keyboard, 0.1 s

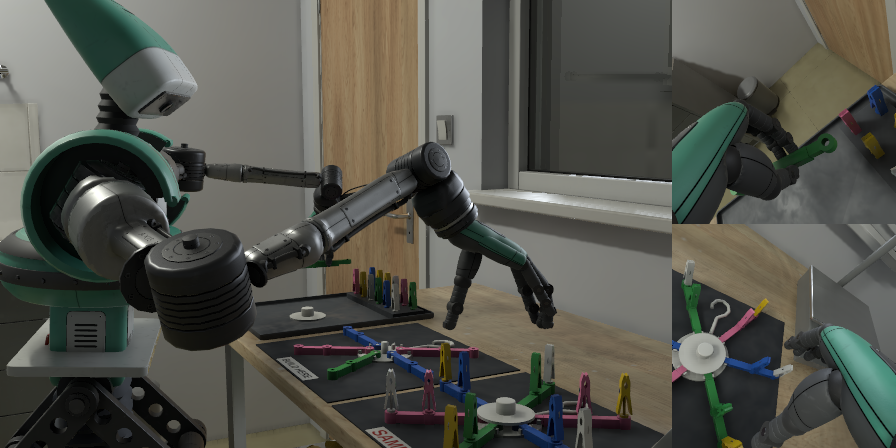R 200 254 995, 0 100 0, 99 0 14, 96, tips 15 -12 123, 21 106 124, 4 106 125, -13 107 122, -28 104 102. L -27 327 1879, 0 100 0, 28 0 -96, 10, tips 15 -34 124, 24 -58 126, 7 -59 125, -10 -41 58, -21 -41 52. Base. Camera 441, 0 13 99, 100 2 0

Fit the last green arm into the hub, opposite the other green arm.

L> d8 r2 s19 e8 x10
